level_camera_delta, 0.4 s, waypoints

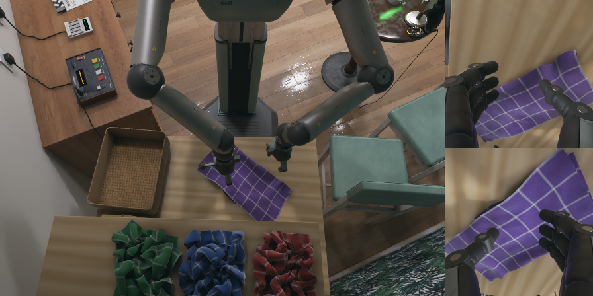R -18 1173 369, 1 100 -5, -26 5 96, 56, tips 0 -37 145, 23 36 146, 0 36 147, -23 36 147. L 192 1173 421, 1 100 -4, 26 -4 -96, 57, tips 0 38 145, 23 -36 147, 0 -37 147, -23 -36 146. Base. Camera 2008, -2 93 38, 100 3 0

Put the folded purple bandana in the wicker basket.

R517508440503444502501t500501499i500500500m500500500r500500500 L434508499503444501501t500501500i500499500m500500501r500499501 B500500500
